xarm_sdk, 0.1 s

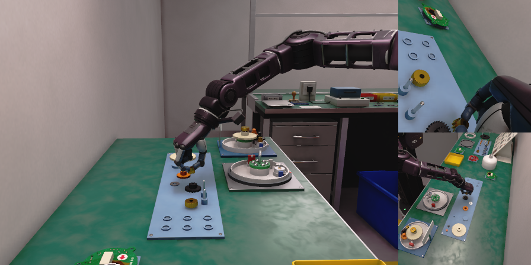R 589 -129 53, 1 0 -100, 76 65 1, 3, tips 15 28 90, 16 48 92, 6 38 53, -8 34 48, -18 35 43. Base. Camera 445 591 332, 16 -96 -24, -99 -16 -1
arm.set_servo_cartesian([588.8, -129.0, 53.3, 179.5, 0.2, 130.9])
arm.set_gripper_position(27)
arm.move_thumb(14.6, 27.5, 90.1)
arm.move_index(15.6, 47.6, 91.7)
arm.move_middle(5.7, 37.7, 53.0)
arm.move_ring(-8.1, 34.4, 47.9)
arm.move_little(-18.2, 34.6, 43.1)
base.move(0.0, 0.0, 0.0)

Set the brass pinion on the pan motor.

arm.set_servo_cartesian([541.2, -153.7, 64.5, 179.2, 0.3, 133.5])
arm.set_gripper_position(5)
arm.move_thumb(15.3, 31.7, 88.7)
arm.move_index(15.9, 43.3, 89.5)
arm.move_middle(5.7, 37.4, 53.2)
arm.move_ring(-8.2, 34.5, 47.8)
arm.move_little(-17.7, 33.9, 43.4)
base.move(0.0, 0.1, 0.0)
